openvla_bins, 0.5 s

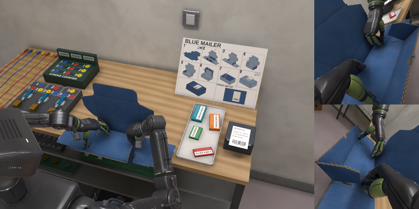R -93 176 1303, 6 66 75, -86 -34 37, 0, tips 15 41 124, 21 54 125, 4 54 125, -12 53 122, -27 52 110. L -276 158 1314, 8 71 70, -79 47 -39, 96, tips 15 13 123, 21 -106 124, 5 -106 126, -13 -107 122, -28 -104 102. Base. Camera 1868, -3 -74 -67

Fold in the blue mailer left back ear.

128 128 128 128 128 128 0 128 128 128 128 128 128 128 128 128 128 128 128 128 128 128 128 128 131 128 128 128 255 128 128 128 128 128 128 127 127 127 128 128 128 128 128 128 128 128 128
